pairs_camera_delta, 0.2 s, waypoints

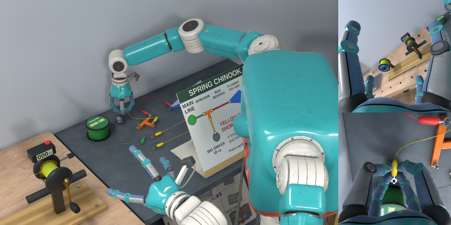R -176 -8 2139, 3 82 57, 9 57 -82, 11, tips 0 -13 123, 12 0 123, 0 11 123, -13 0 122. L -68 141 1246, -64 -37 68, 76 -42 49, 126, tips 0 73 123, 73 0 123, 0 -73 123, -73 0 123. Base. Camera 1258, -3 -82 -57

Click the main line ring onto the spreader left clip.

R: position x=+0 y=+1 z=+0 grip=+3 thumb thumb_x=+0 thumb_y=-2 thumb_z=-1 index index_x=+2 index_y=+0 index_z=-1 middle middle_x=+0 middle_y=+2 middle_z=-1 ring ring_x=-3 ring_y=+0 ring_z=-1 | L: position x=+0 y=+0 z=+0 | base forward=+0 left=+0 turn_left=+0.0
